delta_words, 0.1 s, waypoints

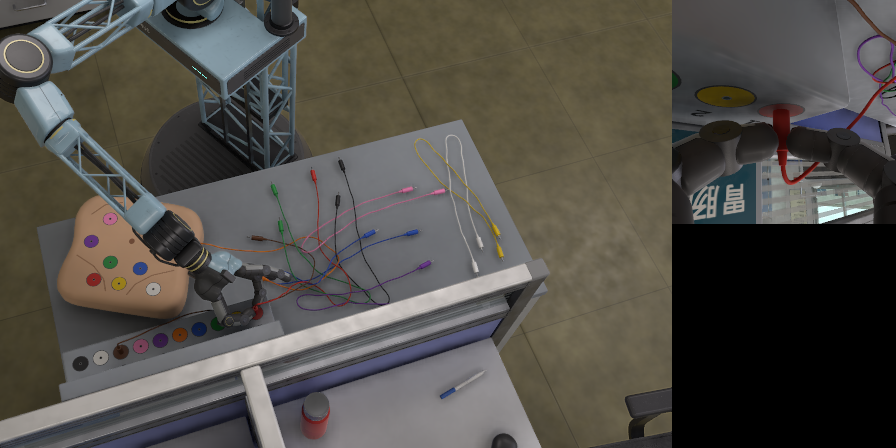R -81 1690 689, 66 69 -31, 49 -8 87, 5, tips 0 -16 158, 30 97 175, 0 12 160, -30 97 175. Base. Camera 1811, 5 88 48, 100 -6 0

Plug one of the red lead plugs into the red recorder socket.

R down 11 away 1 tipaway 0 close 5t500519487i500499500m500473481r500499500 B500500500
